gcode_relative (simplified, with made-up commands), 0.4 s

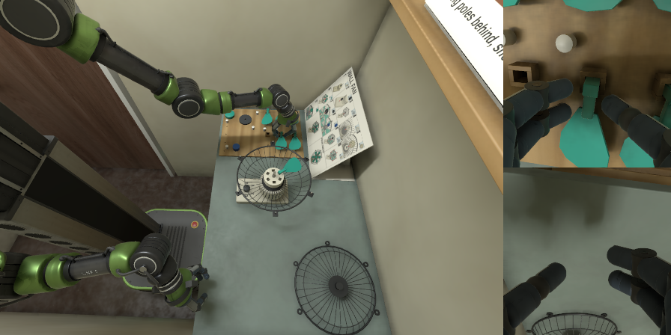R 374 -239 107, 34 6 -94, -21 98 -1, 34, tips 0 -26 146, 12 25 146, -12 25 147. L 647 413 40, -13 3 -99, 99 -5 -13, 24, tips 0 21 145, 12 -20 147, -12 -20 147. Base. Camera 521 -272 877, -1 51 -86, 100 3 0

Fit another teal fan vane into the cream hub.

T1 G91 G1 X0.0 Y0.0 Z0.0 A0.0 B0.0 C0.0 S34.1
T2 G91 G1 X0.0 Y0.0 Z0.0 A0.0 B0.0 C0.0 S7.4
T2 M100 (thumb) 0.0 -5.7 0.7
T2 M100 (index) 0.0 7.7 0.1
T2 M100 (middle) 0.0 7.7 0.1
